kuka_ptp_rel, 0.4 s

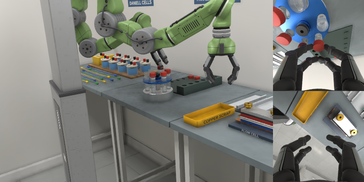R joints 52 -9 63 64 105 165 91, 337 -527 208, 0 0 -100, 79 -61 0, 42, tips 19 -28 146, 18 29 146, -18 29 147, -18 -29 147. L joints -33 -29 39 109 131 120 67, 400 30 163, 38 -8 -92, 21 98 0, 24, tips 19 20 146, 18 -20 146, -18 -6 141, -18 6 141. Torso joints 848. Base. Camera -345 -1391 508, 36 89 -29, 91 -40 -8

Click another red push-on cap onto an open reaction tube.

R: PTP_REL {A1 0.04, A2 -0.15, A3 0.15, A4 0.04, A5 -0.02, A6 0.04, A7 -0.07}
R: GRIP(42.2)
L: PTP_REL {A1 -0.35, A2 -0.23, A3 -1.06, A4 0.55, A5 0.80, A6 -2.21, A7 1.62}
L: GRIP(9.7)
